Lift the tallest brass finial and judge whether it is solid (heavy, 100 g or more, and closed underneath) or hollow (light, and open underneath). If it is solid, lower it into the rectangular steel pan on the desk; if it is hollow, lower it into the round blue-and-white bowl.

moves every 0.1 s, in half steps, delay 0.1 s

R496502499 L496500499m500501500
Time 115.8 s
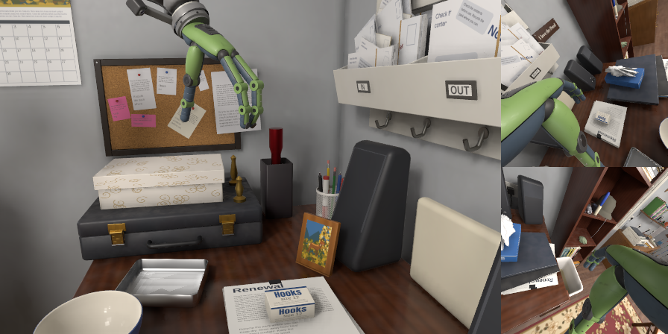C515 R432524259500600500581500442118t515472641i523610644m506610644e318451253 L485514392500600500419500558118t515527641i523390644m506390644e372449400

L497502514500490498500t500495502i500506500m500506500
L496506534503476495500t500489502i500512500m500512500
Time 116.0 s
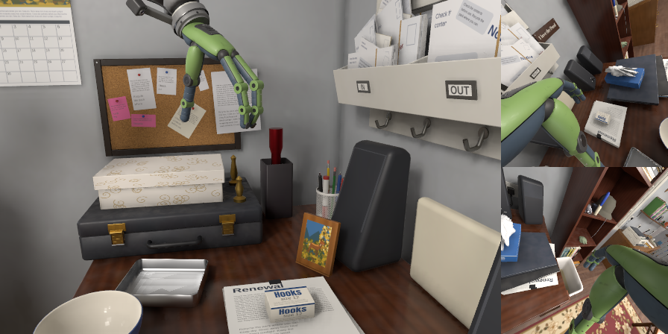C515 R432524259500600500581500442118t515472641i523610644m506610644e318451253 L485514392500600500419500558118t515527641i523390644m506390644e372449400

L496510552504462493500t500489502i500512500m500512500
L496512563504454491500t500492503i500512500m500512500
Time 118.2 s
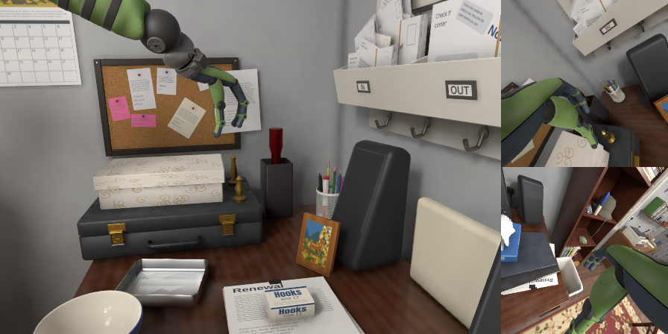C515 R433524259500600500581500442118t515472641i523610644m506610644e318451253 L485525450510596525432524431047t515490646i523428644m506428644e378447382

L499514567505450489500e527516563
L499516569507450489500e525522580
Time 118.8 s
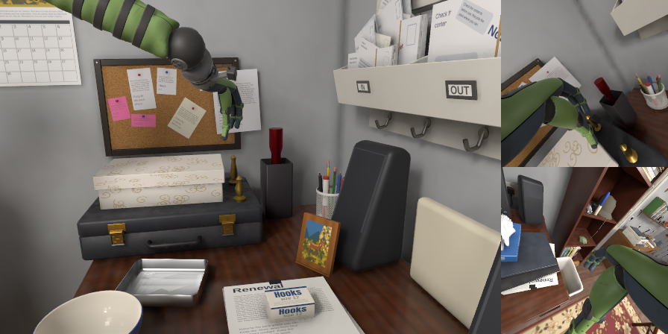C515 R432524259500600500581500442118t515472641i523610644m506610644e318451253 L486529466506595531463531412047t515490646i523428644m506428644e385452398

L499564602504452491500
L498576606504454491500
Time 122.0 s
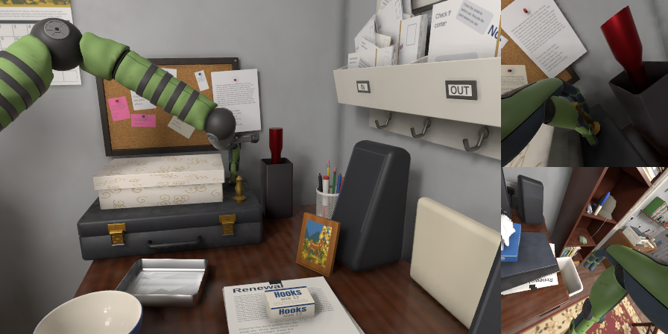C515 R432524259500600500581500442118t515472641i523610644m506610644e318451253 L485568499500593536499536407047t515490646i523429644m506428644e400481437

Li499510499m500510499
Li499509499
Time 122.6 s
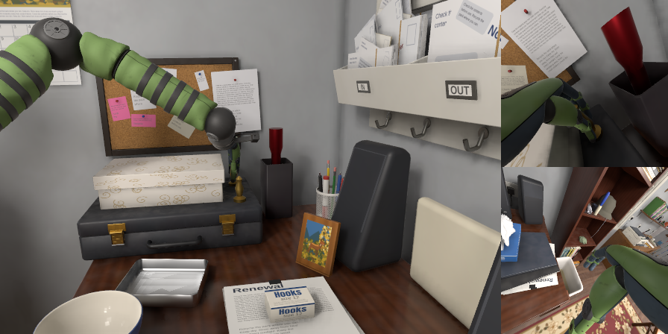C515 R432524259500600500581500442118t515472641i523610644m506610644e318451253 L485567499501593536499536407022t515482647i523445645m506446645e400481437

Lt499491500i498511494m499508494
Lt500486500i498508495m499505495
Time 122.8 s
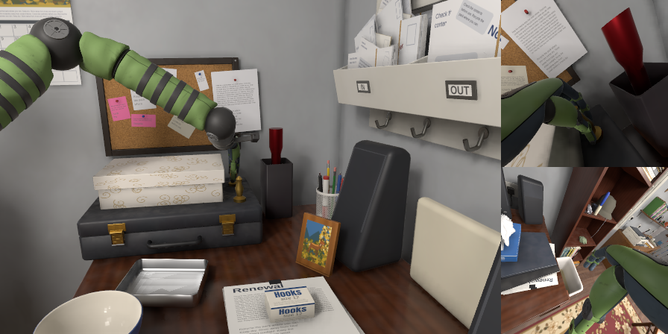C515 R432524259500600500581500442118t515472641i523610644m506610644e318451253 L486567499501593536499536407022t514484646i523447644m506448644e400481437

hold
hold
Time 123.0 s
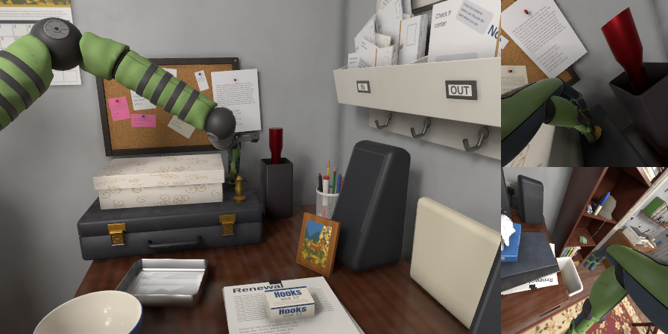C515 R432524259500600500581500442118t515472641i523610644m506610644e318451253 L486567499501593536499536407021t514483646i523447643m505447643e400481437

hold
L497456493
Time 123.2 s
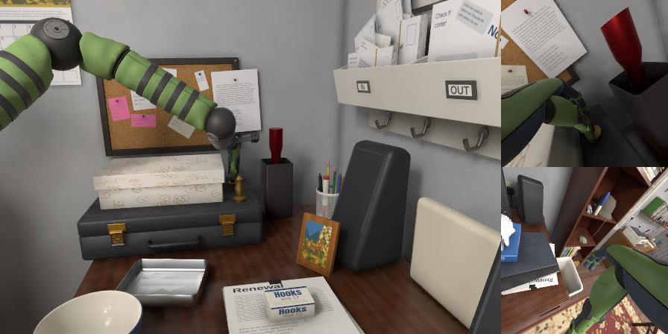C515 R432524259500600500581500442118t515472641i523610644m506610644e318451253 L486567499501593536499536407021t514481646i523445644m505446643e400481437

L499412485
L500370471496498499500e475438449
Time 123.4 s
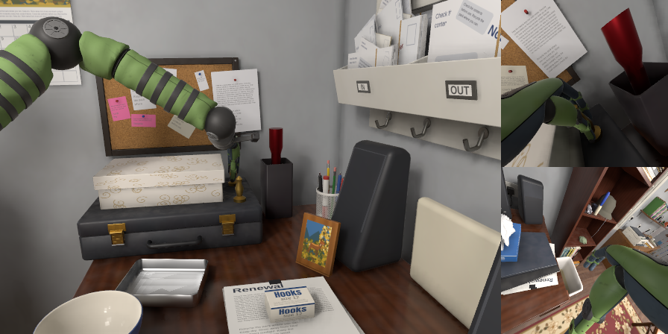C515 R433524259500600500581500442118t515472641i523610644m506610644e318451253 L485567498500593536499536407021t514481646i523445644m505446643e400480436

L500362455490498500500e472438444
L501382433477496501500e475446449
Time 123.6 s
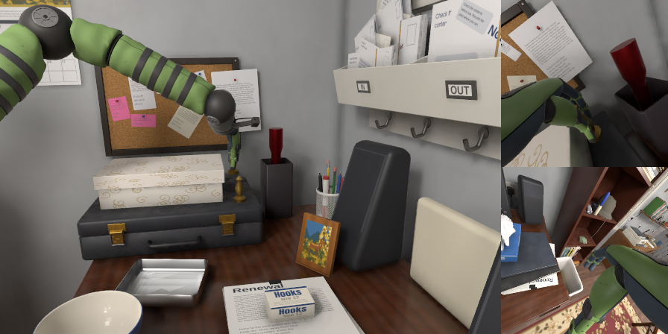C515 R433524259500600500581500442118t515472641i523610644m506610644e318451253 L486554496501594535499535406021t514481646i523445644m505446643e399476432

L502412410467496503500e482456455
L501444396456496502500e487468466
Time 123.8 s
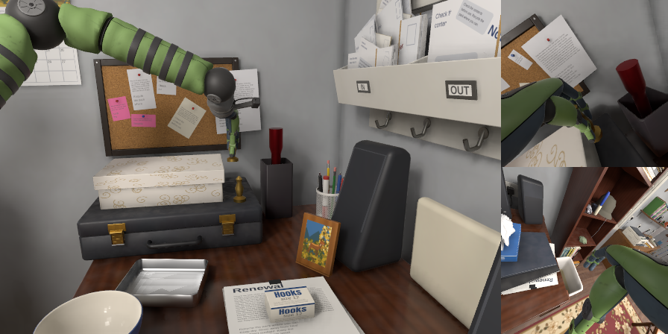C515 R432524259500600500581500442118t515472641i523610644m506610644e318451253 L486547492500595532500532405021t514481646i523445644m505446643e396471428

L499468389452494503500e491480477
L499484387448494503500e495488487
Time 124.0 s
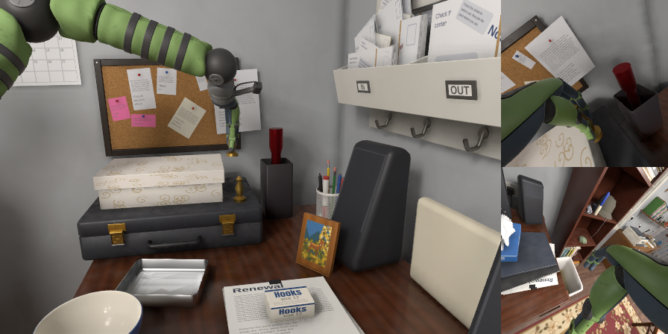C515 R432524259500600500581500442118t515472641i523610644m506610644e318451253 L486541482499598518501518402021t514481646i523445644m505446643e395468425

L499488387448494503500e497494493
L497492387448494503500e498498498
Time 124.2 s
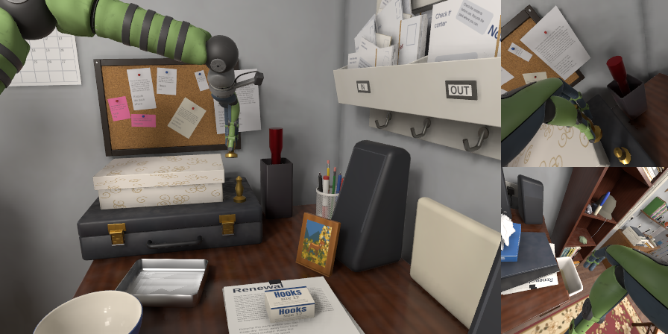C515 R432524259500600500581500442118t515472641i523610644m506610644e318451253 L486540472498600504503504400021t514481646i523445644m505445643e394467424

L497492388448494503500
L497494388448492503500
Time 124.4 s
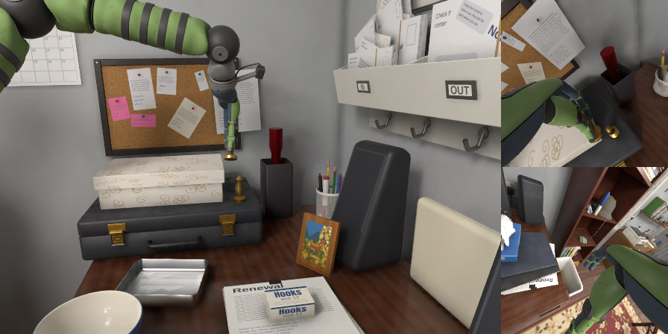C515 R433524259500600500581500442118t515472641i523610644m506610644e318451253 L486539464498600493504494400021t514481646i523445644m505445643e394466423

L499494389448492503500
L499496389448492503500
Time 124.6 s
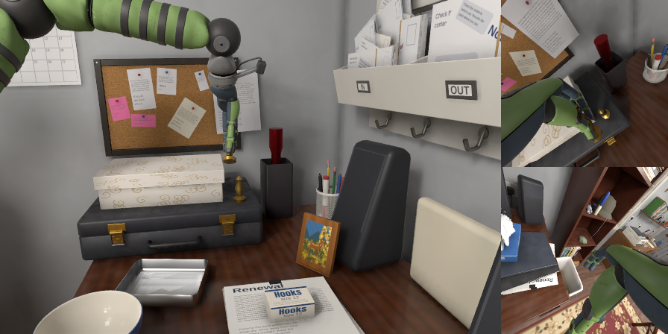C515 R432524259500600500581500442118t515472641i523610644m506610644e318451253 L486538452497597476507476403021t514480646i523445644m505445643e394466423

L497496387448494503500e501508515
L497496388448494503500e500510516
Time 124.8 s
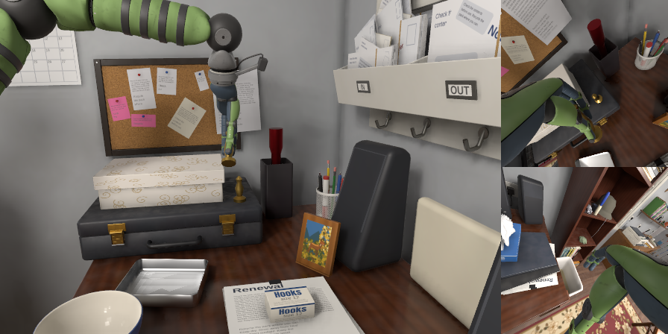C515 R432524259500600500581500442118t515472641i523610644m506610644e318451253 L487538445498594466509466406021t514480646i523445644m505445643e394467424

L497496388448494503500e500512518
L497498388448494503500e500514518
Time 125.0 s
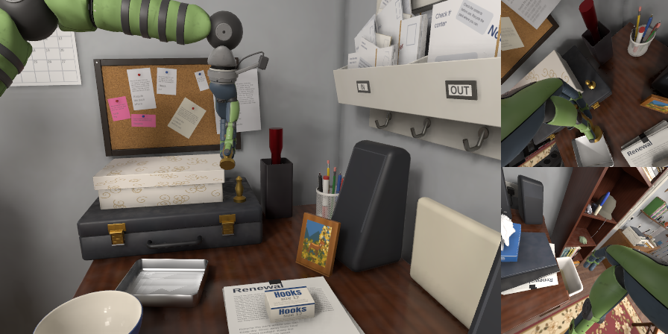C515 R432524259500600500581500442118t515472641i523610644m506610644e318451253 L487537433498586450511450414021t514480646i523445644m505445643e394467425

L496500392450494503500e500514518
L495500421463494502500
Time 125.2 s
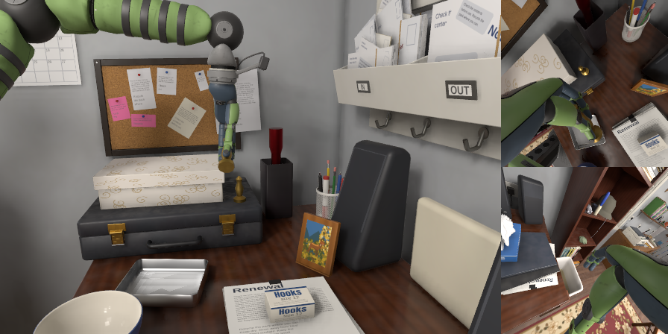C515 R433524259500600500581500442118t515472641i523610644m506610644e318451253 L487537423498578438512439422021t514480646i523445644m505445643e394468426

L496500456
hold
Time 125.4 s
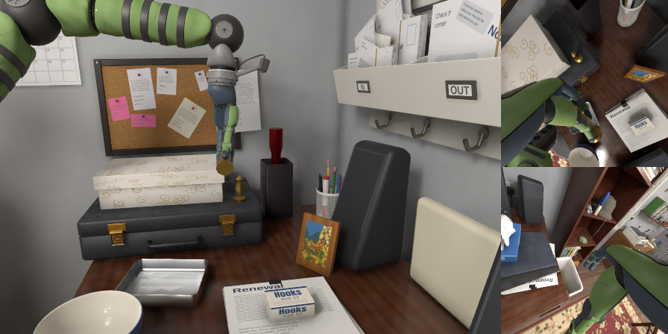C515 R433524259500600500581500442118t515472641i523610644m506610644e318451253 L487536416499571430514431429021t514480646i523445644m505445643e394469427

hold
hold
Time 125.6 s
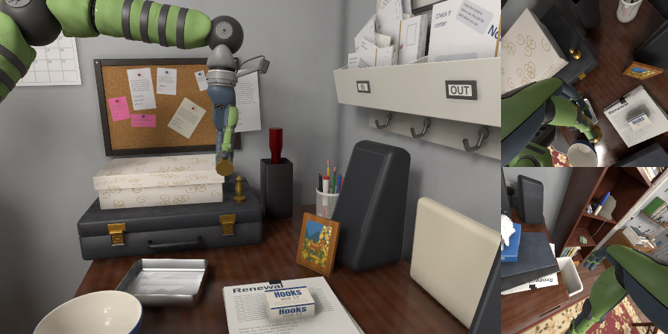C515 R432524259500600500581500442118t515472641i523610644m506610644e318451253 L487536415499570428514429431021t514480646i523445644m505445643e394469428

L479510491516500502500
L463522483532498503500
L447532473546498504500
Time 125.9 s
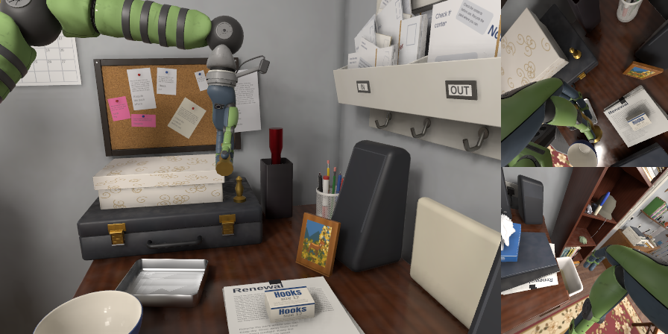C515 R433524259500600500581500442118t515472641i523610644m506610644e318451253 L486537415499571429514430430021t514480646i523445644m505445643e394469427

L443536471551498503500
L441538472552498504500
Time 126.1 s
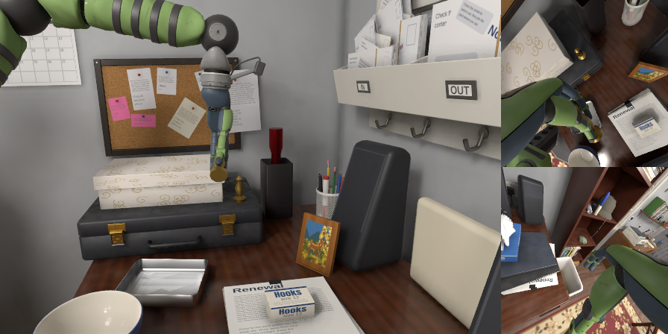C515 R432524259500600500581500442118t515472641i523610644m506610644e318451253 L483539413498578438516439423021t514480646i523445644m505445643e392463421

L441538472552496504500
L441538472552496504500
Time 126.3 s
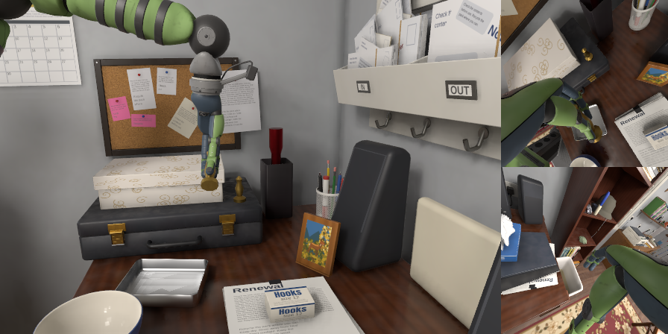C515 R432524259500600500581500442118t515472641i523610644m506610644e318451253 L479542412498584446517447417021t514480646i523445644m505445643e390458412

L441538470552496504500
L441540470552498506500
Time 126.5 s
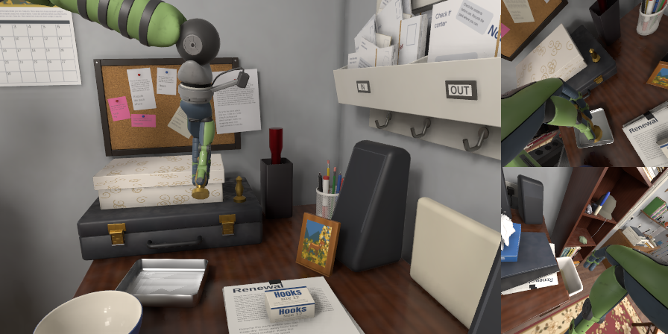C515 R432524259500600500581500442118t515472641i523610644m506610644e318451253 L474546410497593462518464409021t514480646i523445644m505445643e388454403

L441540470552498506500
L441542470552498506500
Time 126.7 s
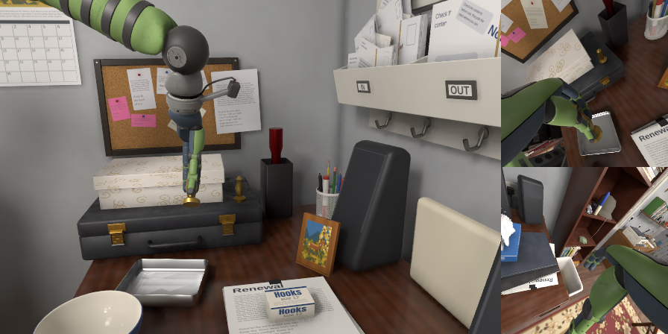C515 R432524259500600500581500442118t515472641i523610644m506610644e318451253 L469550409496597476520477405021t514480646i523445644m505445643e387452398

L443544471552496506500e531532562
L447550472552496506500e557556593
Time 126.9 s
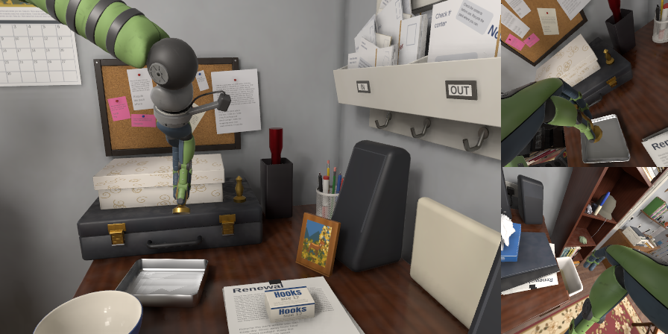C515 R432524259500600500581500442118t515472641i523610644m506610644e318451253 L464553407495599490520492402021t514480646i523445644m505445643e387452399

L453558473551496503500e586578598
L463576475551498503500e619602591
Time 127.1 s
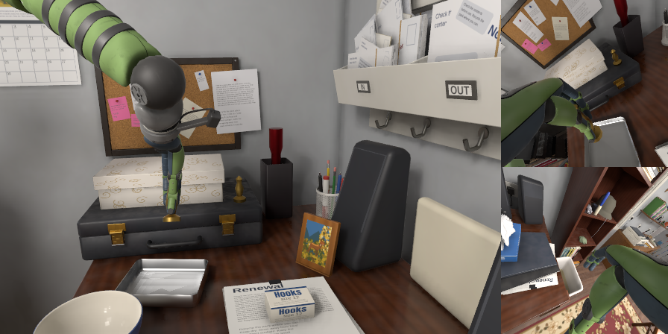C515 R432524259500600500581500442118t515472641i523610644m506610644e318451253 L460557406493600504522506403021t514480646i523445644m505445643e391456406

L470596477549498503500
L482620481544498504500e651622530
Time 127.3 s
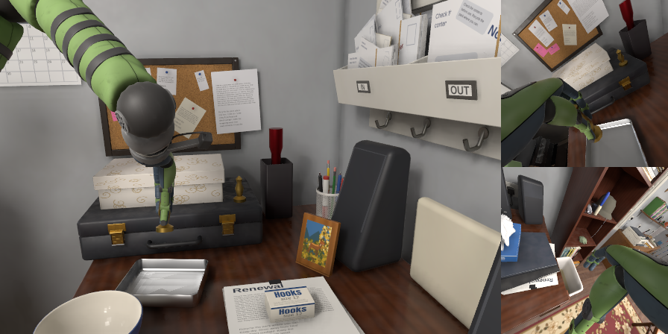C515 R432524259500600500581500442118t515472641i523610644m506610644e318451253 L456562405492598518522520405021t514480646i523445644m505445643e399463414

L491634486536498502500e641610491
L496622491524500501500e608578467
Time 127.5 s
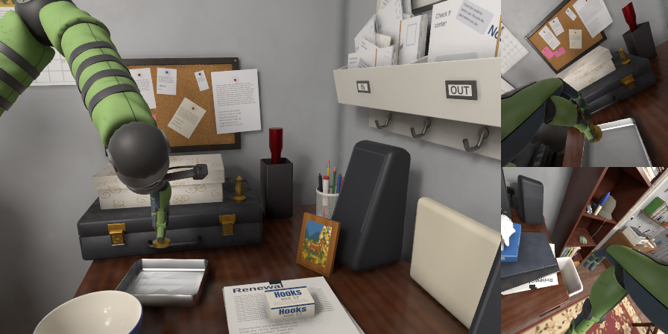C515 R433524259500600500581500442118t515472641i523610644m506610644e318451253 L455570404491595531523532408021t514480646i523445644m505445643e411473419

L497602495512500501500e571532440
L496574499e537492426
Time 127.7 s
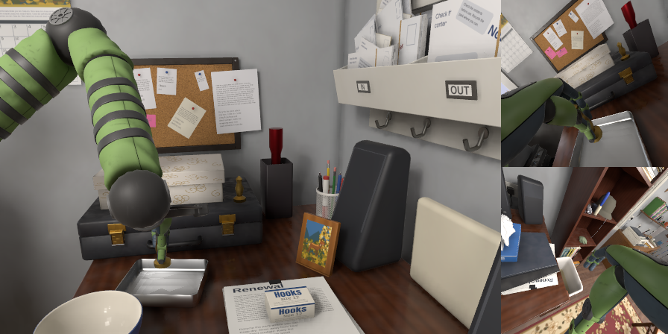C515 R433524259500600500581500442118t515472641i523610644m506610644e318451253 L454581403490592539523540411021t514480646i523445644m505445643e422482417

L496552499e520474420
L498532500e506474438
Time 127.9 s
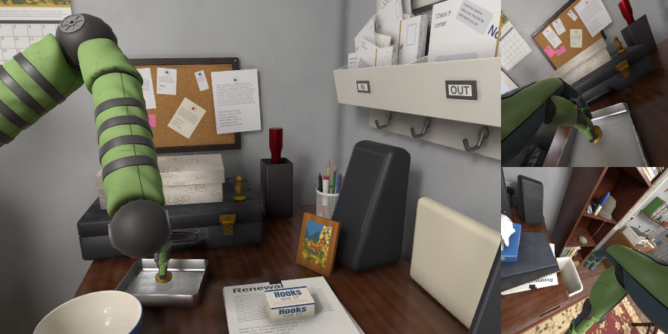C515 R433524259500600500581500442118t515472641i523610644m506610644e318451253 L454588403490591541522542412021t514480646i523445644m505445643e427483412

Le500482463
hold
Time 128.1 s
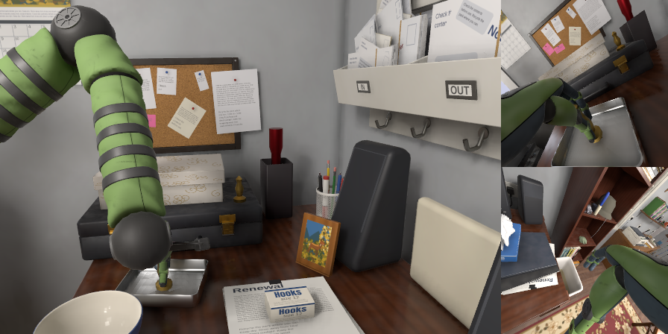C515 R432524259500600500581500442118t515472641i523610644m506610644e318451253 L454591403490591541522542412020t513480646i523445644m505445643e428481406

hold
hold
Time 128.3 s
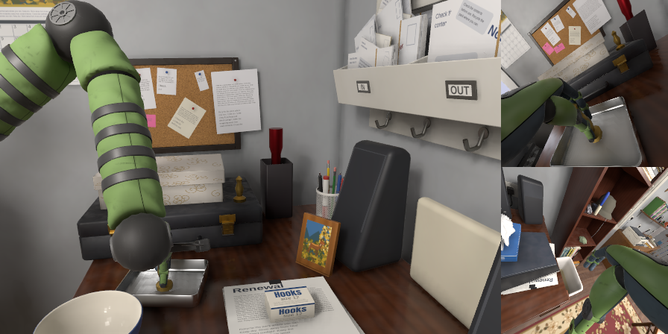C515 R432524259500600500581500442118t515472641i523610644m506610644e318451253 L454591403490591541522542412020t513480646i523445644m505445643e428480404

hold
L496506501t501500500i500501500m501500500
Li500501500m501500500
Lt500501500i500500499m499500500
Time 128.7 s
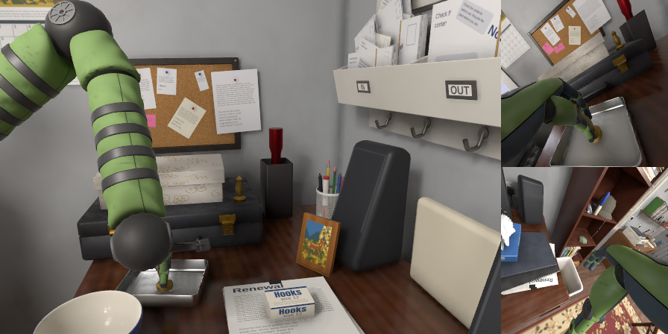C515 R432524259500600500581500442118t515472641i523610644m506610644e318451253 L454592403490591541523542412021t513480646i523444644m505444643e428480404

Lt499501500i500500499m499500500
Lt499502500i500499500m500499500
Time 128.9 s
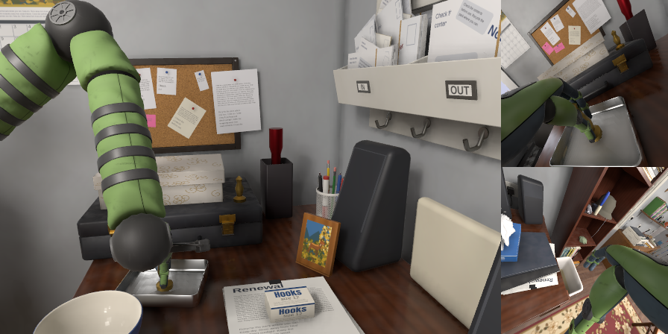C515 R432524259500600500581500442118t515472641i523610644m506610644e318451253 L454592403490591541522542412023t514481646i523443644m506443644e428480404

Lt500502500i499498500m500498500
Lt500506500i499492500m500491500
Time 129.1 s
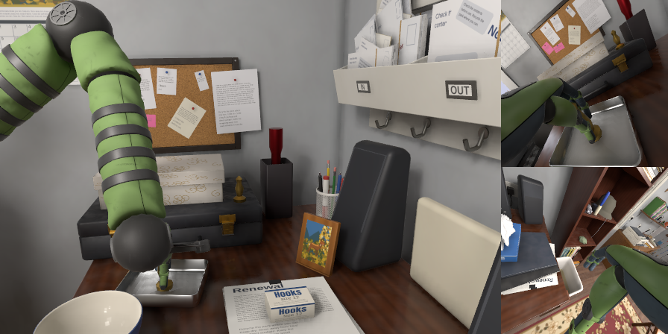C515 R433524259500600500581500442118t515472641i523610644m506610644e318451253 L454592403490591540522542412025t513482646i523442644m505443644e428481404

L498500500t501510500i500488500m500488500
Lt501508499i500491500m501491500
